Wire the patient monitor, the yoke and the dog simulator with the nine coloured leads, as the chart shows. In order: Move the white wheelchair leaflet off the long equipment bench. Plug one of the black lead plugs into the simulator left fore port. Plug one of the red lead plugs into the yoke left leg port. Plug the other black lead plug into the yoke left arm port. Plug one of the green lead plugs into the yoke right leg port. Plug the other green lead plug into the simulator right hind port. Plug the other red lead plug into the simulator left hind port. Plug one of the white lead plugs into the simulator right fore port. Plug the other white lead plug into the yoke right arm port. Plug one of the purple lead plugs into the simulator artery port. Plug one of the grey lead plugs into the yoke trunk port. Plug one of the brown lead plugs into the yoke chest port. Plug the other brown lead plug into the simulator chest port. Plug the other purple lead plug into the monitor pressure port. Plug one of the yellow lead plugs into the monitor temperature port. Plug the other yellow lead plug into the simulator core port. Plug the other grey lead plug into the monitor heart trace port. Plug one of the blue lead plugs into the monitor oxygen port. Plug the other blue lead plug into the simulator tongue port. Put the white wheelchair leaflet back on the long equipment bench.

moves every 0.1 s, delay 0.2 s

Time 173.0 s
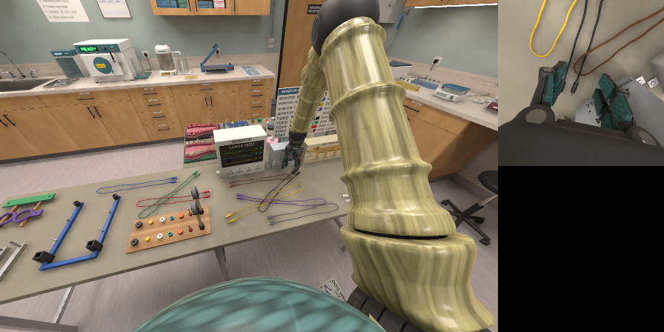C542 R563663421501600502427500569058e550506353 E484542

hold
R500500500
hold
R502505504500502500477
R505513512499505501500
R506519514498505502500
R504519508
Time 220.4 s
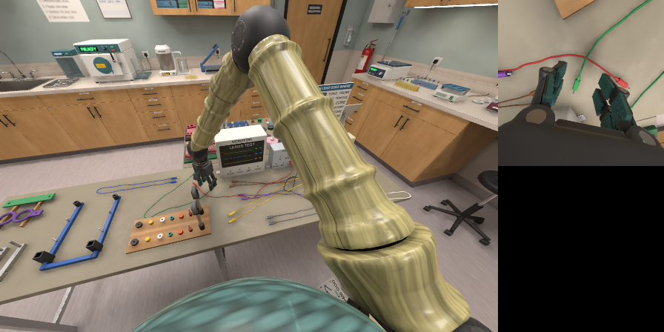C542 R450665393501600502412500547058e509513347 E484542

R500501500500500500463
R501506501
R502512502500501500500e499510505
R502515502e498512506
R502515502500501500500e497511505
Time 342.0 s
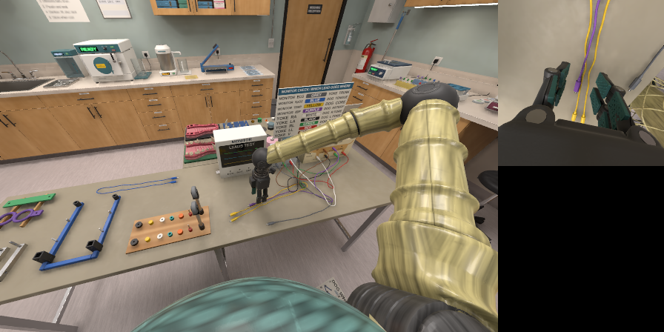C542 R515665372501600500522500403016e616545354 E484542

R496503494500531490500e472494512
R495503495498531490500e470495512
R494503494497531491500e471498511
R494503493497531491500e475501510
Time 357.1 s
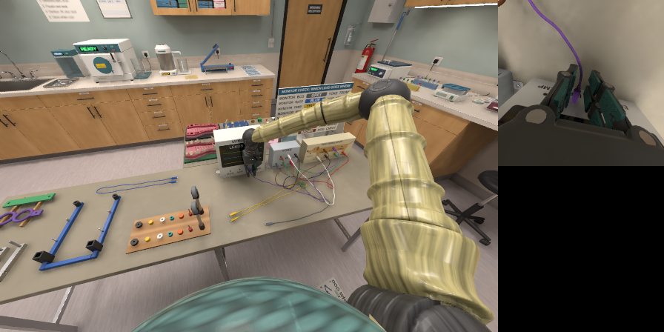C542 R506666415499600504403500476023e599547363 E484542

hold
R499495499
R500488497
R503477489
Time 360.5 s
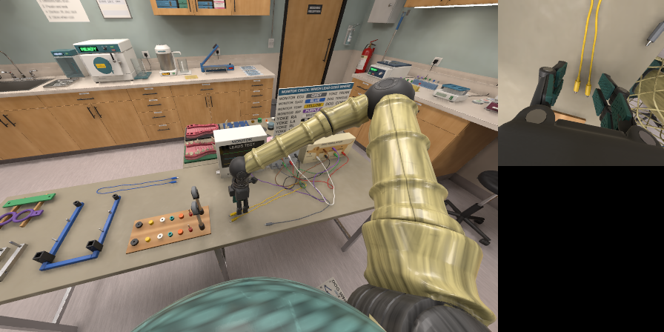C542 R493665359495600499531500405058e600546362 E484542

R504506508500494500463
R508512515500489500500
R507515511500492500500
R502514504e498511503
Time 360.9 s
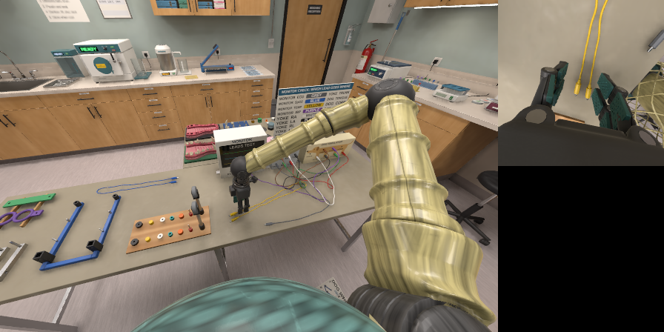C542 R495668362495600498539500408034e601548362 E484542

R499514499
R499515499
R500512500
R501509500
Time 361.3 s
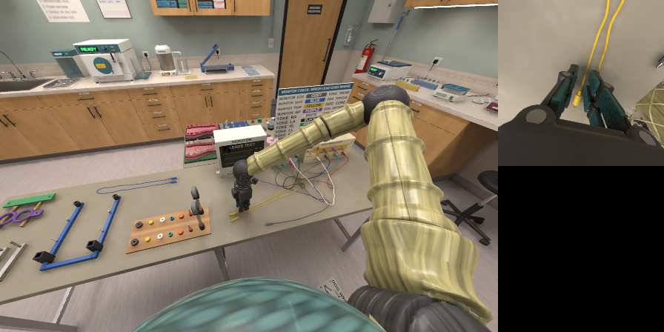C542 R496674363495600498541500409021e600552364 E484542

R501505498
R501502496
R501501496
R500501496
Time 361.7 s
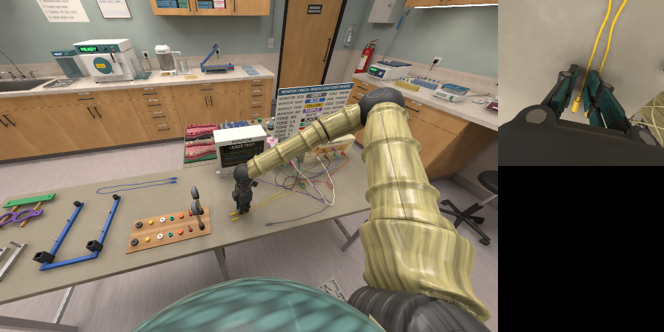C542 R496677363495600498541500409021e599553364 E484542

R496500496
R490500495e492503503
R487500494
R488501495
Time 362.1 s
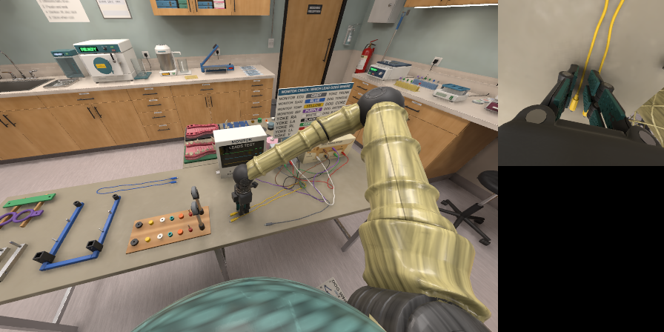C542 R494677361496600498541500409021e597553365 E484542

R493502497
R498503498
R499503499500500500479
hold
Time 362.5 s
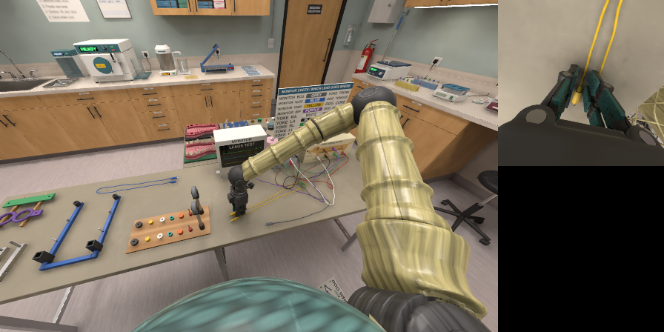C542 R491677360496600498541500409020e594552366 E484542

R499503500
hold
hold
hold
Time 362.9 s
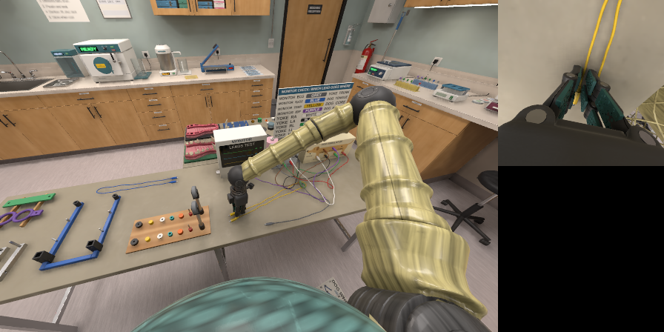C542 R491677360496600498541500409011e594552366 E484542

R499499501
R499492501
R500478500e508489495
R501466500500502500500e514484492
R507466508500511500500
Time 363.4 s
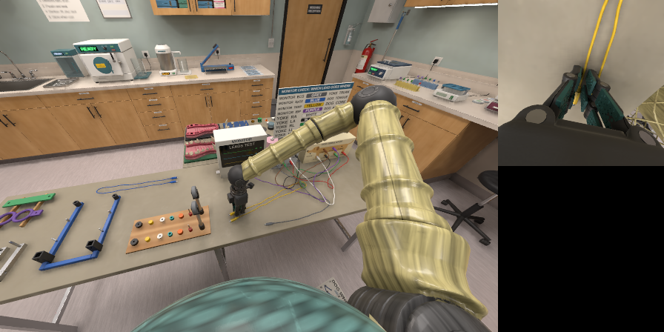C542 R491674360496600498541500409011e595550365 E484542

R514472517499521500500
R518482521499526500500
R519491522500527500500e521498490
R518496522500527500500e519502492
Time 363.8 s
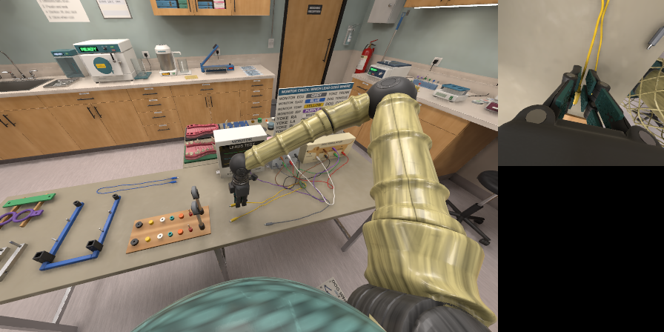C542 R496661364495600499521500402011e604544360 E484542

R518497522500528500500e518501492
R518497522500528500500e514500493
R518497521500528500500e513499493
R518497522501527499500e511499494
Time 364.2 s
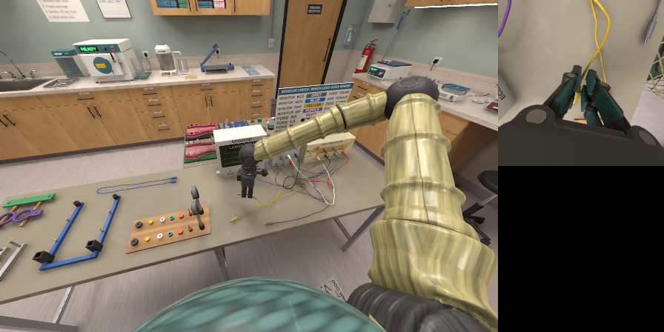C542 R504659374495600500479499402011e612544356 E484542

R519497522501527499500e513500493
R519497521500528500500
R518497521500528500500
R518497522500527500500
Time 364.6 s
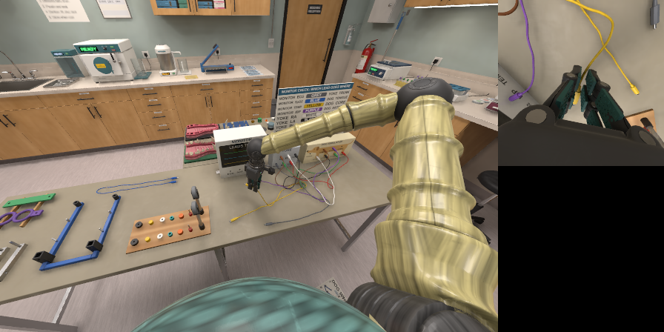C542 R512658384496600503441500420011e618544353 E484542

R518498523501527500500e509501495
R517500524501527500500e507503497
R516504526500526500500e502504500
R510512527500520500500e495507505
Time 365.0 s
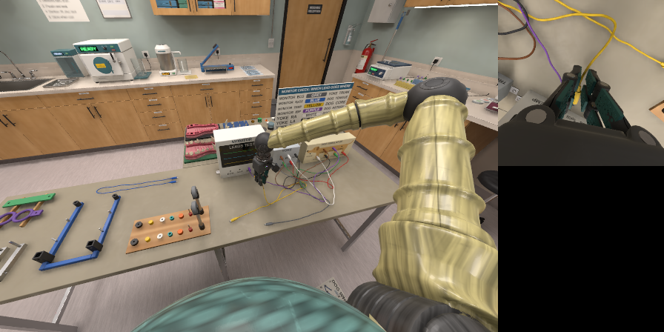C542 R520657394497600504413500451011e621544351 E484542

R503519527500513499500e488510510
R498519522
R497516514501501500500
R498508506
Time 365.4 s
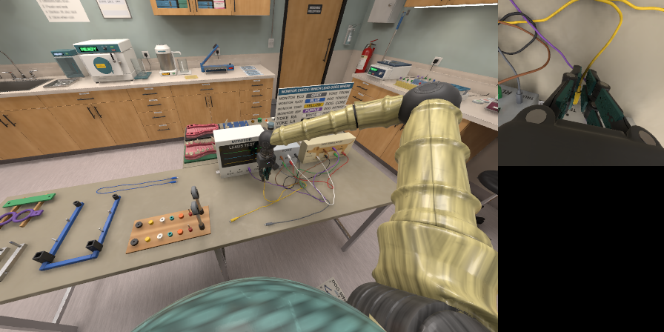C542 R524663405499600504403500476011e617548354 E484542

hold
hold
hold
R496499507
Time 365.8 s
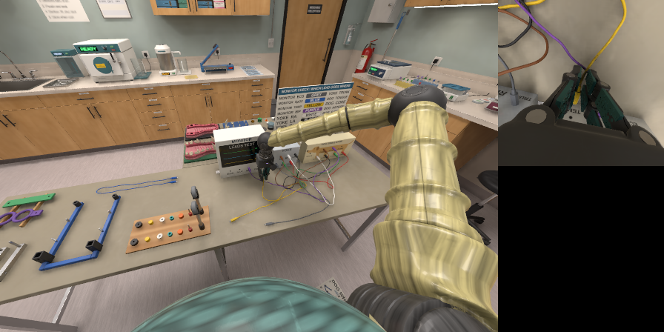C542 R523666408499600505403500476011e616549355 E484542

R493499514
R493499515
R495500513
R497499509e496504503
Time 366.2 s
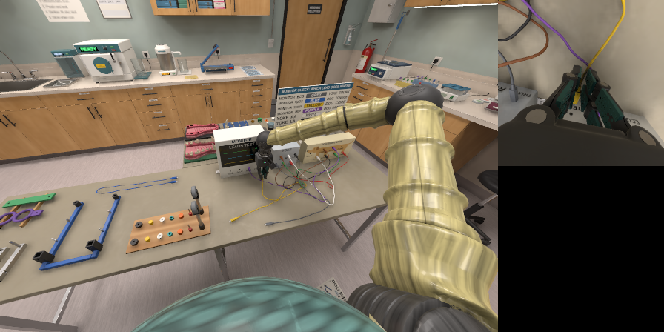C542 R522666412499600504403500476011e613549357 E484542

R498499507
R499500505
R499500504
R499500503
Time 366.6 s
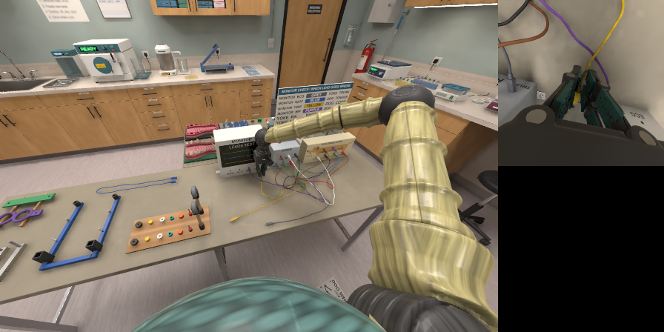C542 R520666416499600505403500476011e611550358 E484542

R499499503
R499499503
hold
hold
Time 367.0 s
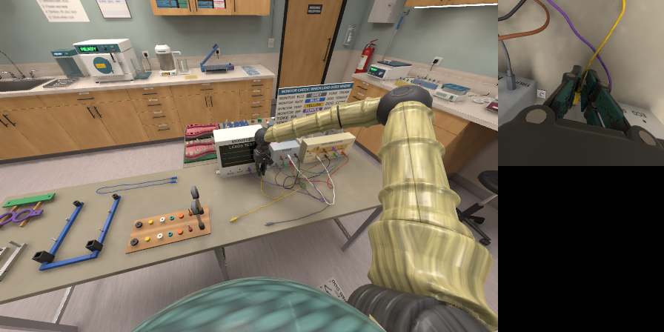C542 R520666417499600504403500475011e610550359 E484542

hold
R499500502502500500500
R498500504503500501500
R498500505503501501500
R498500506
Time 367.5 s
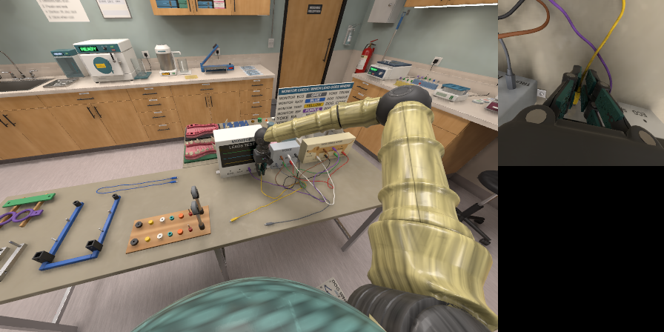C542 R520666418498600506403500475011e610550359 E484542

R498499507502500500500
R498499506
R499499505
hold
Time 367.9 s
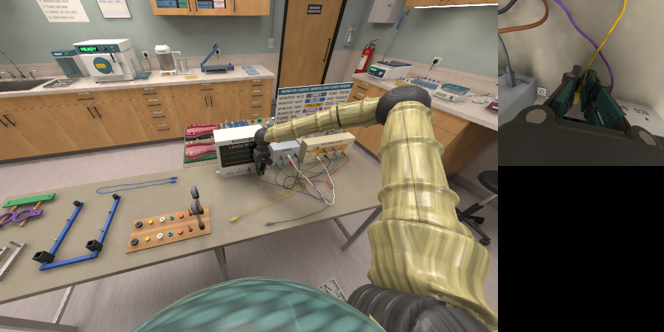C542 R520666419498600507403500476011e610550359 E484542

hold
R498499506
R498499507
R498500508
R498500507
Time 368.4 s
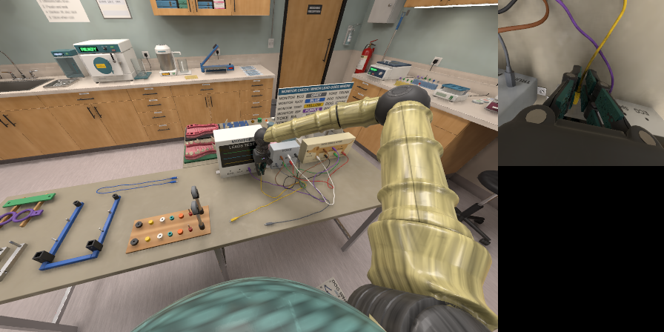C542 R520666419498600506403500476011e609550360 E484542

R499499503501500500500
R500499500499500500500
R500499499499500500500
R500499499499500500511
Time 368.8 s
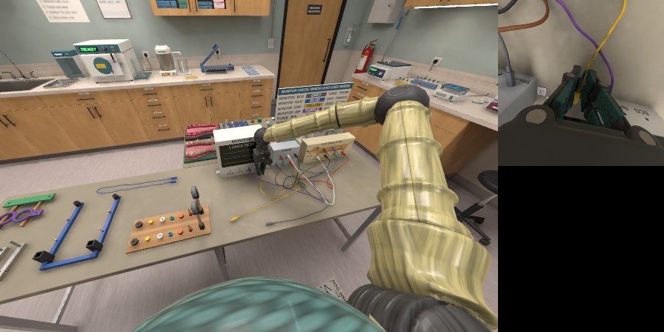C542 R520666419499600506403500476011e609549359 E484542

Re502503500
R501499499
hold
hold
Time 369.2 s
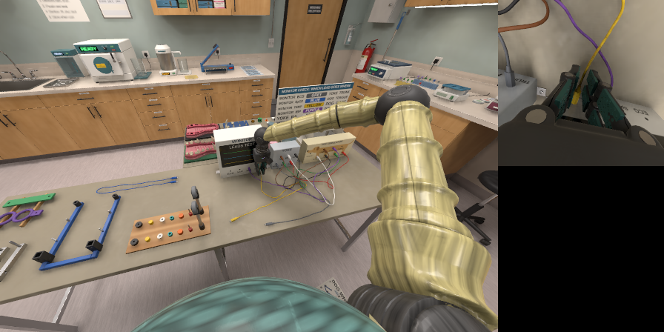C542 R520666418499600504403500476023e610550359 E484542

hold
R498495499
R499488497
R502478489
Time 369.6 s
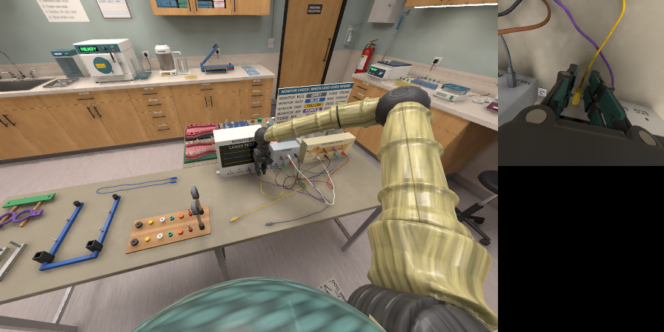C542 R520666418499600504403500476023e610550359 E484542

R504470480500499500535e517485487
R501469469500492500500e518486486
R496474461500484499500e517488487
R490485461500477499500
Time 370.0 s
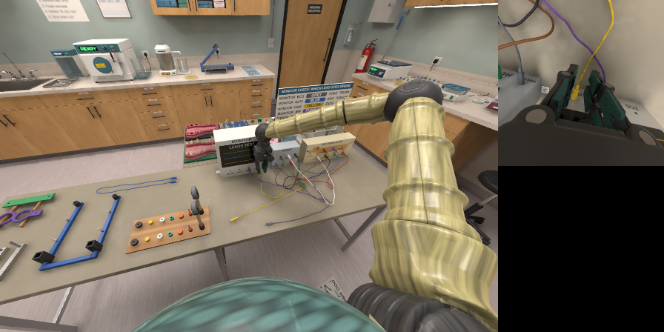C542 R521656412498600505403500474036e616544354 E484542

R486496465499473499500
R484502468498472499500e499501501
R484503470499472500500e497502502
R485504471499472500500e495502503
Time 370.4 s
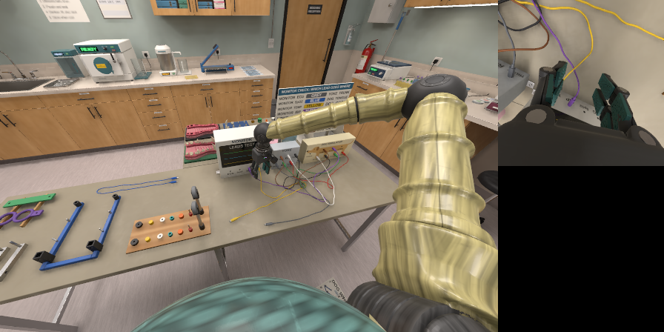C542 R517651396498600504419501442058e618542352 E484542

R484503470499472499500e492501505
R483503470499472499500e492501505
R484503471499472500500e491501505
R485503471499472500500e491500505
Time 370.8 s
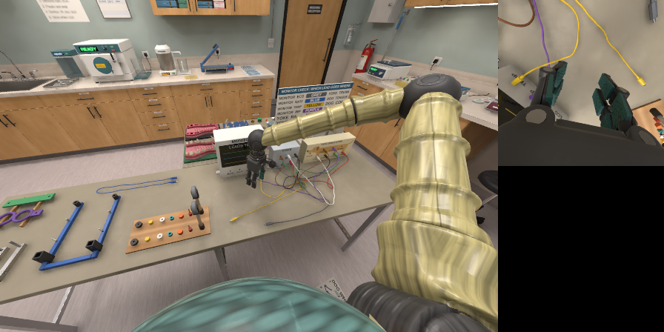C542 R509652383498600502451500413058e615542354 E484542

R484503470500472500500e488500506
R483503470500472499500e487500507
R484503471500472499500e485500507
R484504471500472500500e484500507
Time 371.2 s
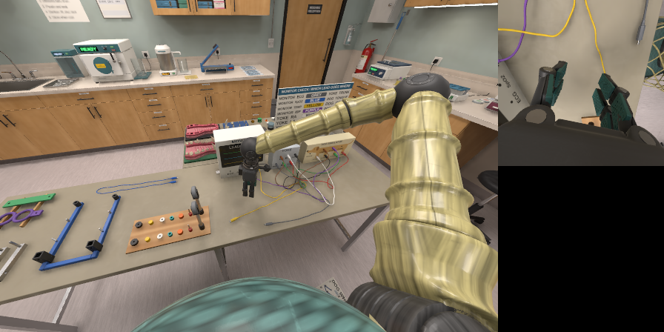C542 R503654370497600501491500400058e610542356 E484542

R485506471499473500500e483501508
R486512473499475499500e481504510
R487519477500478500500e480507510
R492523486500487500500e485511509
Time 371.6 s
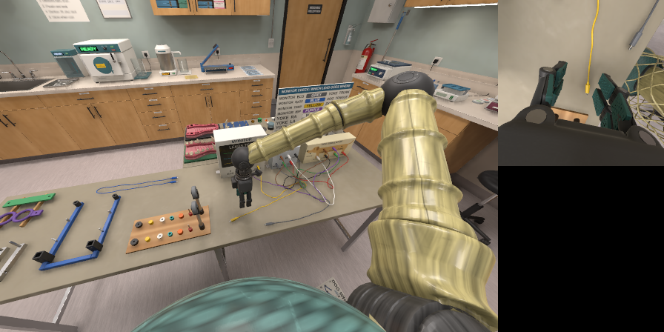C542 R496656358498600499533500406058e602542360 E484542

R498521496e492512507
R500512500
R500504500
hold
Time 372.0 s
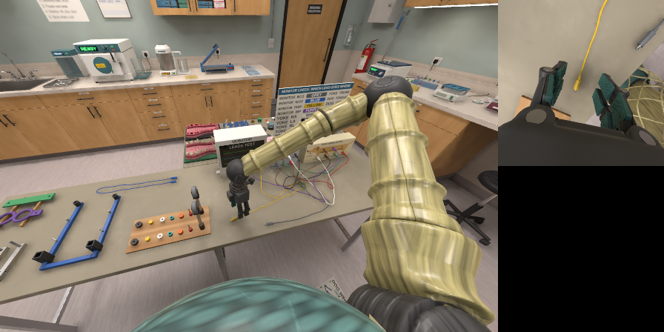C542 R493665353499600499548500412058e597547363 E484542

hold
R498506499500500500463
R496512497
R494515497
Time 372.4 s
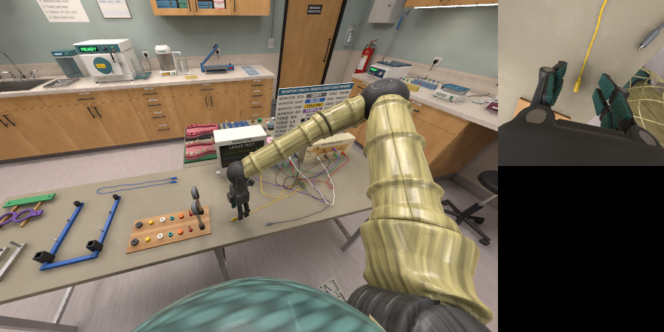C542 R493666353499600499547500412058e597547364 E484542

R494514497
R497514497e495511504
R499514499
R500512500
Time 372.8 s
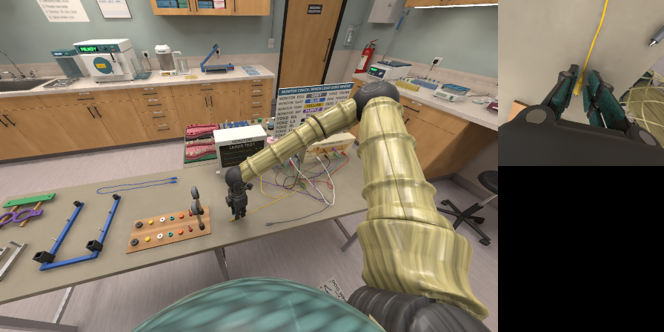C542 R491672352499600499547500412020e593551366 E484542

R500509500
R500507499
R500504500
R500503500500500500490
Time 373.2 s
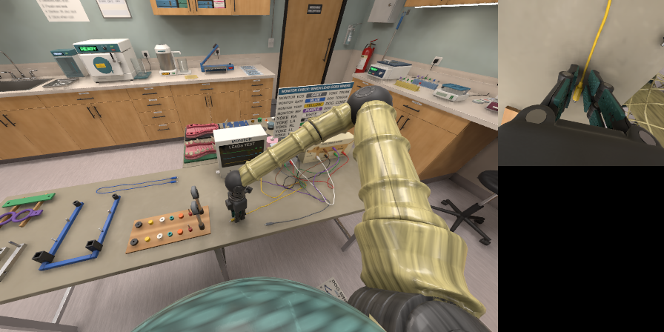C542 R491677352499600499547500412020e591553367 E484542

R500503500500500500480
hold
R500502500500500501500
hold
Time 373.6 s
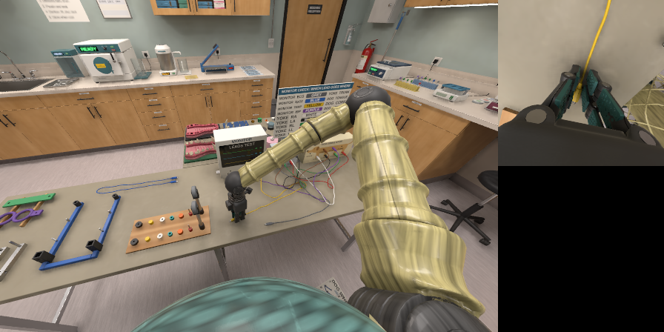C542 R491677352499600499547500412011e591553367 E484542

hold
R499498500
R499492500
R500477500e509488495
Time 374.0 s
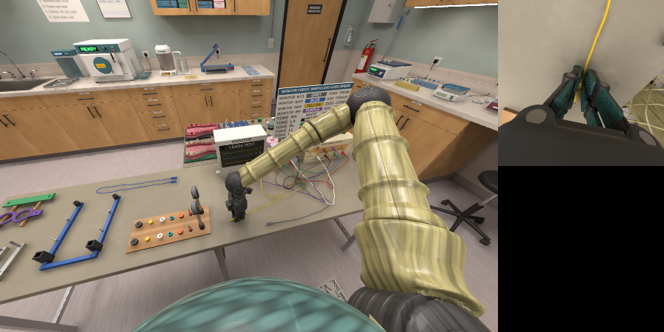C542 R491677352499600499547500412011e591553367 E484542

R503465501500501500500e515482491
R519464509500506500500e531481484
R535470518500511500500e547487478
R548481524499514500500e555496474
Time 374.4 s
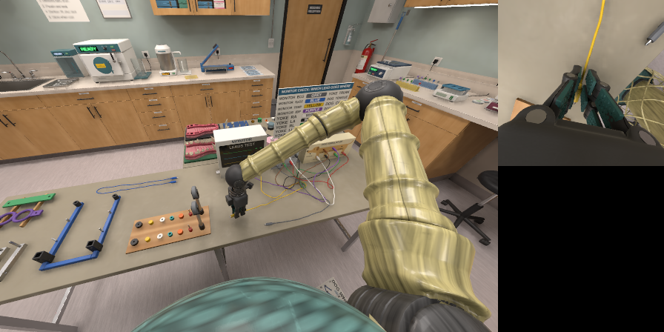C542 R495664353498600500544501410011e600546363 E484542

R553492526500516500500e555502472
R553497526500517499500e553506471
R553496526500517499500e548507470
R554496527500517499500e548508468
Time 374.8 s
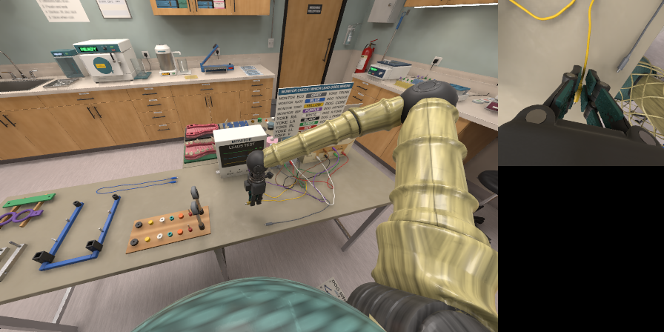C542 R516659364497600500522500402011e624546350 E484542

R555496528500517499500e543510468
R554497527500517499500e540512468
R554497527501517499500e536512468
R554496527501517499500e532512469
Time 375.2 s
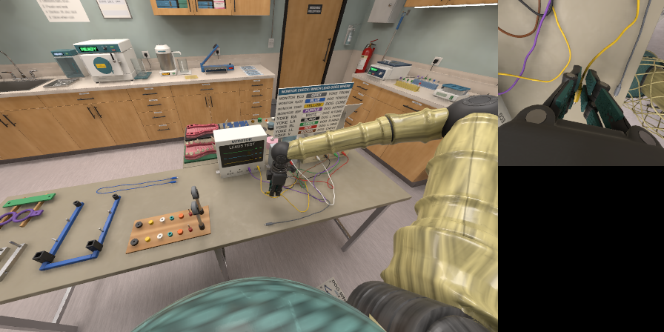C542 R540657376497600500497499400011e644551335 E484542

R554496527500517499500e530515470
R554496527500517499500e526515472
R554496528500517499500e521512475
R554496528500516499500e519513477
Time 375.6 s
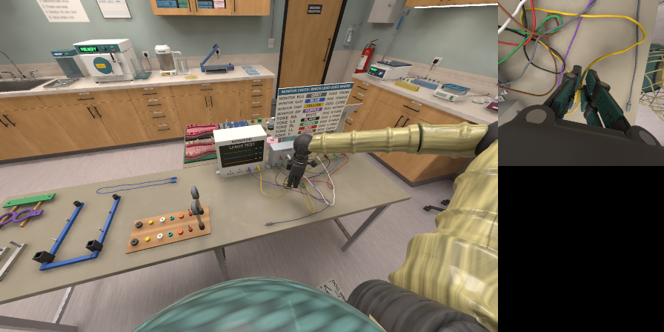C542 R564656387497600500471499404011e658558321 E484542

R554496527500516499500e516514480
R554496528501517499500
R554496528501517498500
R554496528500517498500
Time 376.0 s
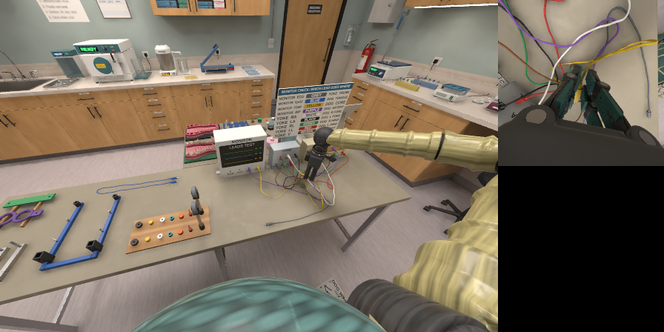C542 R588655399497600500449499414011e665563311 E484542

R554496527500517499500
R554495528501517499500
R554495528501517499500e502504497
R553495528500517499500e500503500
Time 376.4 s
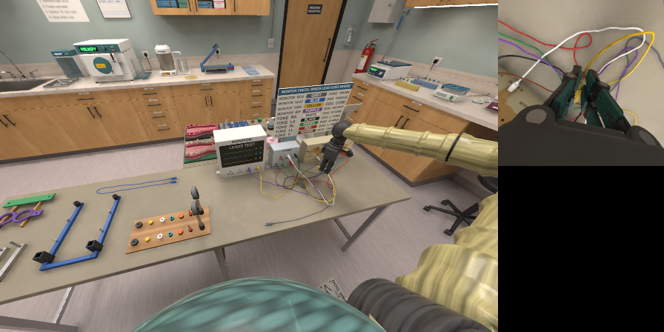C542 R611653411498600501428499430011e668566307 E484542

R553496527500517499500
R553494528501517499500
R553494528501517498500
R552494528500517498500
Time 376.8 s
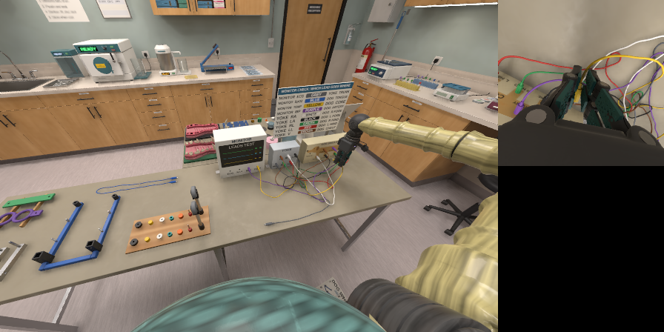C542 R635651422498600501413498451011e666565308 E484542

R549496528500516498500e487496520
R537501530501513498500
R521506531501509498500
R505507527
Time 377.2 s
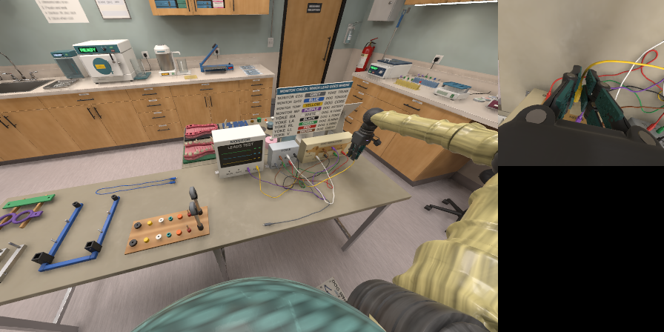C542 R654652434498600501404498472011e658564316 E484542

R494506519
R491501508501500499500
R492497501
hold
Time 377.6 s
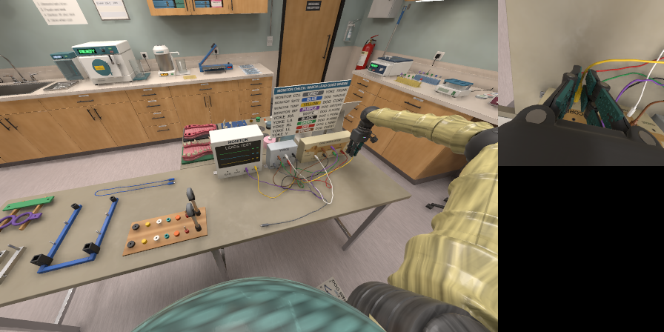C542 R652656441499600501403499476011e647562323 E484542

hold
hold
hold
R497499497
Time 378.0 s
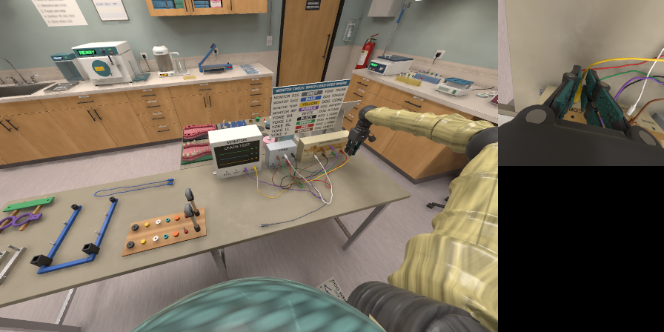C542 R650655441499600502403500476011e646561322 E484542

R496499497
R497499497
hold
R499501498
